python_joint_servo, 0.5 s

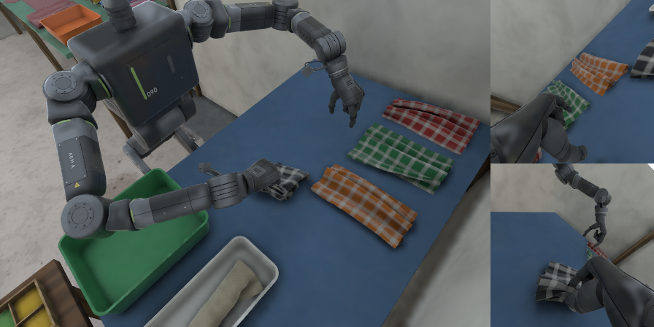R joints 67 31 -73 89 104 -53 -48, 468 11 72, 0 26 -97, -1 97 26, 0, tips 15 34 125, 17 52 126, 6 45 64, -10 42 57, -22 41 52. L joints 60 67 -57 102 67 -59 18, 519 342 101, 0 0 -100, -97 26 0, 47, tips 15 -4 124, 15 -89 125, 6 -43 74, -10 -40 66, -21 -39 60. Torso joints 271. Base. Camera 779 -311 740, -48 39 -79, 74 66 -12
right.servo_j([1.173, 0.543, -1.267, 1.553, 1.816, -0.917, -0.845])
right.gripper.move(0.000)
right.move_thumb(0.015, 0.034, 0.125)
right.move_index(0.017, 0.052, 0.126)
right.move_middle(0.006, 0.045, 0.064)
right.move_ring(-0.010, 0.042, 0.057)
right.move_little(-0.022, 0.041, 0.052)
left.servo_j([1.041, 1.176, -0.991, 1.779, 1.178, -1.022, 0.318])
left.gripper.move(0.047)
left.move_thumb(0.015, -0.004, 0.124)
left.move_index(0.015, -0.089, 0.125)
left.move_middle(0.006, -0.043, 0.074)
left.move_ring(-0.010, -0.040, 0.066)
left.move_little(-0.021, -0.039, 0.060)
torso.move(0.271)
base.move(0.000, 0.000, 0.000)

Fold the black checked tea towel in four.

right.servo_j([1.002, 0.634, -1.151, 1.500, 1.969, -0.928, -1.137])
right.move_thumb(0.016, 0.042, 0.122)
right.move_index(0.018, 0.042, 0.123)
right.move_middle(0.006, 0.044, 0.065)
right.move_ring(-0.011, 0.042, 0.057)
right.move_little(-0.021, 0.041, 0.052)
left.servo_j([1.040, 1.176, -0.991, 1.777, 1.178, -1.022, 0.317])
left.move_thumb(0.015, -0.005, 0.124)
left.move_index(0.015, -0.090, 0.125)
left.move_ring(-0.010, -0.041, 0.066)
